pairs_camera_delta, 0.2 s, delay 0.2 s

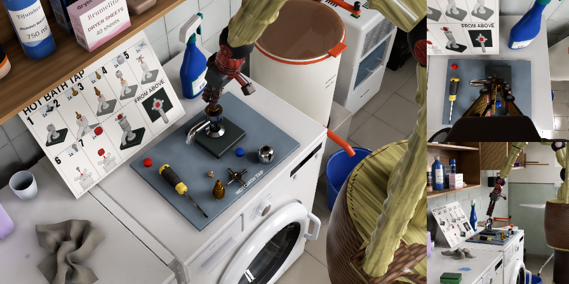R -2 -120 1498, -20 39 90, 68 -61 42, 7. Camera 1296, -5 -61 -79

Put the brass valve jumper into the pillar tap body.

position x=+0 y=+6 z=+9 grip=-7
